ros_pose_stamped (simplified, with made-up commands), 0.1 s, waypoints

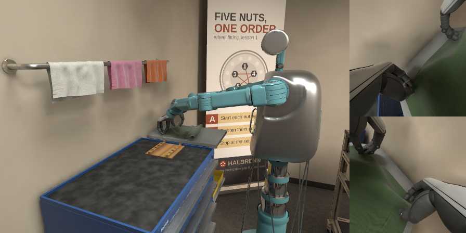R 682 -139 974, 1 0 -100, 98 18 1, 30, tips 17 28 123, 21 69 124, 4 77 124. L 684 61 974, 3 -1 -100, -100 4 -3, 0, tips 16 -42 123, 22 -54 124, 5 -52 123. Base. Camera -27 1288 1439, 44 -86 -24, -89 -46 -1
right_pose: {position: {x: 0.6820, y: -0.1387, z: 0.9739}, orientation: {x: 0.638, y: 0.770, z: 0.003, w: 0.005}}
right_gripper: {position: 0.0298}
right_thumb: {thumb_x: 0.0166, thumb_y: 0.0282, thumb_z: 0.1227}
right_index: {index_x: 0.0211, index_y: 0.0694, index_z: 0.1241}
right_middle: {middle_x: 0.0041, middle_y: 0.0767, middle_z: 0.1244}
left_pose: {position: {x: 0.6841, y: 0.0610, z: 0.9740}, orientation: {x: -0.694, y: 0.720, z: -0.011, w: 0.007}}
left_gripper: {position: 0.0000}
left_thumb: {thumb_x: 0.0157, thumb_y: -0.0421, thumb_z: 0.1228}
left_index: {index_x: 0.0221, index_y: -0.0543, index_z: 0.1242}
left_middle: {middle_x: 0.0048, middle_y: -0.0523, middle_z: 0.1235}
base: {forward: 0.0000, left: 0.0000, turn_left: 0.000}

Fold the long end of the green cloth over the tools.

right_pose: {position: {x: 0.6812, y: -0.1400, z: 0.9688}, orientation: {x: 0.640, y: 0.769, z: 0.003, w: 0.007}}
right_gripper: {position: 0.0185}
right_thumb: {thumb_x: 0.0158, thumb_y: 0.0328, thumb_z: 0.1224}
right_index: {index_x: 0.0211, index_y: 0.0644, index_z: 0.1238}
right_middle: {middle_x: 0.0041, middle_y: 0.0698, middle_z: 0.1239}
left_pose: {position: {x: 0.6835, y: 0.0610, z: 0.9692}, orientation: {x: -0.693, y: 0.720, z: -0.006, w: 0.005}}
left_thumb: {thumb_x: 0.0184, thumb_y: -0.0636, thumb_z: 0.1125}
left_index: {index_x: 0.0200, index_y: -0.0400, index_z: 0.1178}
left_middle: {middle_x: 0.0049, middle_y: -0.0471, middle_z: 0.1206}
base: {forward: -0.0003, left: 0.0005, turn_left: 0.000}
